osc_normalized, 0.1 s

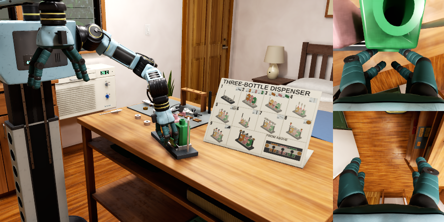R 555 -125 383, 0 0 -100, 0 100 0, 112, tips 19 -66 131, 19 66 131, -19 66 131, -19 -66 131. L 484 325 60, 11 15 -98, 95 -31 6, 39, tips 19 27 131, 19 -28 131, -19 -13 128, -19 14 128. Base. Camera 1317 -443 548, -70 64 -31, 67 74 1

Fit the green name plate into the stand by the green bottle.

[0.000, 0.000, 0.000, 0.000, 0.000, 0.000, -1.00, 0.000, 0.000, 0.000, 0.000, 0.000, 0.000, 0.000, 0.000, 0.000, 0.000, 0.000, 0.000, 0.005, 0.008, -0.003, -0.006, -0.006, -0.004, 0.56, 0.000, 0.007, 0.000, 0.000, -0.007, 0.000, 0.000, -0.009, -0.001, 0.000, 0.010, 0.000, 0.000, 0.000, 0.000]
